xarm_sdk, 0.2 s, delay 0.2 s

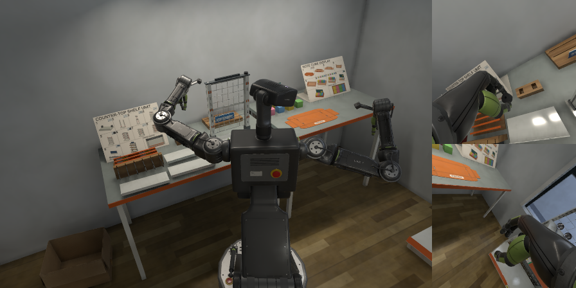R 290 -581 1006, 7 -5 -100, 86 -50 8, 42, tips 15 18 124, 24 75 125, 6 75 125, -10 40 66, -21 39 59. L 562 451 1044, 0 -1 -100, -79 -61 0, 9, tips 15 -30 124, 15 -64 125, 6 -45 63, -10 -42 56, -22 -42 51. Base. Camera -1056 78 1798, 84 10 -53, 7 -99 -7
right.set_servo_cartesian([289.9, -581.1, 1006.0, 175.3, 0.4, 59.8])
right.set_gripper_position(372)
right.move_thumb(14.6, 18.1, 124.2)
right.move_index(23.8, 75.1, 125.3)
right.move_middle(5.9, 75.2, 125.1)
right.move_ring(-9.8, 40.1, 65.7)
right.move_little(-21.2, 39.5, 59.1)
left.set_servo_cartesian([561.8, 451.1, 1044.3, 180.0, -0.4, -52.3])
left.set_gripper_position(84)
left.move_thumb(15.0, -30.1, 124.1)
left.move_index(15.5, -64.4, 125.3)
left.move_middle(6.3, -44.7, 62.7)
left.move_ring(-9.8, -42.0, 56.2)
left.move_little(-21.9, -41.6, 50.8)
base.move(0.0, 0.0, 0.0)

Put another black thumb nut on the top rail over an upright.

right.set_servo_cartesian([289.9, -580.8, 1006.5, 175.3, 0.3, 59.8])
right.move_thumb(14.7, 17.6, 124.2)
right.move_index(23.7, 75.2, 125.3)
right.move_middle(5.6, 76.0, 125.1)
right.move_ring(-9.8, 40.4, 65.8)
right.move_little(-20.9, 39.5, 59.2)
left.set_servo_cartesian([562.8, 444.0, 1057.8, 179.8, -0.4, -53.0])
left.set_gripper_position(0)
left.move_thumb(16.1, -41.4, 121.2)
left.move_index(17.3, -53.4, 122.3)
left.move_middle(6.2, -44.9, 63.4)
left.move_ring(-9.9, -42.2, 56.1)
left.move_little(-21.2, -40.8, 51.2)
